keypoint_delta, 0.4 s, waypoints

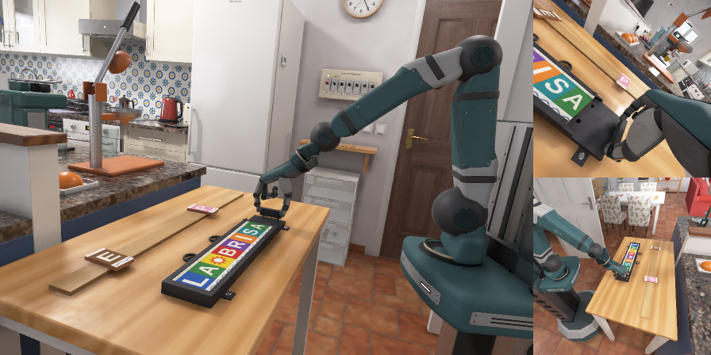R 37 274 842, -2 100 -6, -95 0 33, 32, tips 15 14 124, 15 78 125, 6 45 63. Camera 308, 2 22 98, 100 -10 0

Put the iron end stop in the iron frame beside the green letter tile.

R489488468486500504514500494t501510499i501490499m500500500
